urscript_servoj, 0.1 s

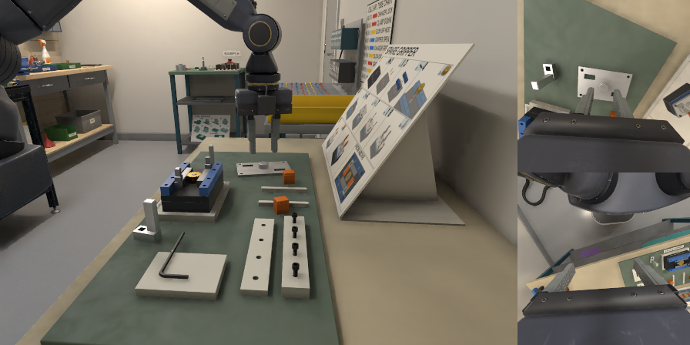R joints -48 -4 -9 113 -16 84 43, 273 -120 320, 0 0 -100, 0 100 0, 110. L joints 34 39 11 82 -31 54 -71, 488 446 63, 0 0 -100, 88 47 0, 36. Torso joints 535. Base. Camera 693 -208 266, -29 89 -36, 95 31 -1
servoj([-0.8390, -0.0655, -0.1524, 1.9760, -0.2797, 1.4638, 0.7509]) # right
rq_move(0) # right
servoj([0.5982, 0.6894, 0.1861, 1.4228, -0.5412, 0.9464, -1.2470]) # left
rq_move(171) # left
set_torso([0.535])
set_base([0.000, 0.000, 0.0000])

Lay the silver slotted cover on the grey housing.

servoj([0.5985, 0.7123, 0.1777, 1.4217, -0.5459, 0.9248, -1.2347]) # left
set_base([0.000, 0.000, 0.0001])
